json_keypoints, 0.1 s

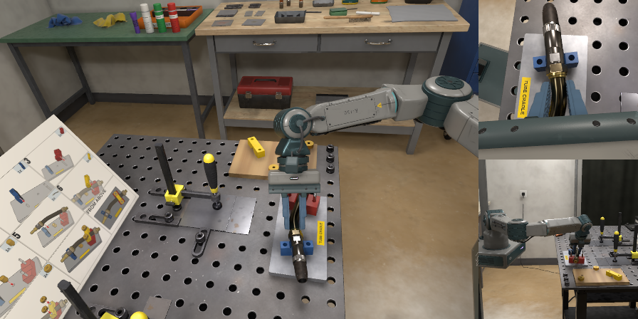R 539 29 53, -23 50 -84, 92 40 -1, 23. Base. Camera 391 491 626, 40 -67 -62, -89 -46 -8
{"arm": {"points": [566.2, -31.1, 153.3, 519.5, 20.4, 53.1, 558.7, 37.6, 52.9]}, "base": [0.0, 0.0, 0.000]}

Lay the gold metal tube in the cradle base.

{"arm": {"points": [565.5, -31.6, 153.7, 512.7, 17.4, 53.6, 564.9, 39.8, 53.2]}}
